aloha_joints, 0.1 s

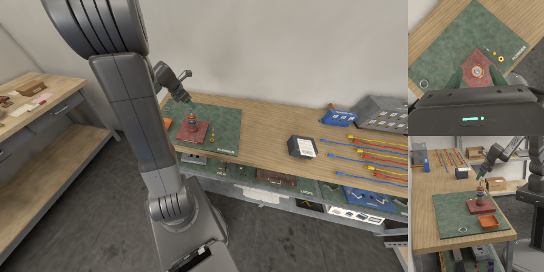R joints 12 24 102 -38 50 -85, 469 -248 250, 6 -49 -87, -99 -12 0, 62. Torso joints 532. Base. Camera -101 -35 708, 56 -29 -77, -46 -89 0
[0.211, 0.422, 1.781, -0.664, 0.870, -1.480, 0.57, 0.532, 0.000, 0.000, 0.000]

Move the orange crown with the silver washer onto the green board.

[0.218, 0.475, 1.825, -0.719, 0.790, -1.407, 0.57, 0.532, 0.000, 0.000, 0.000]
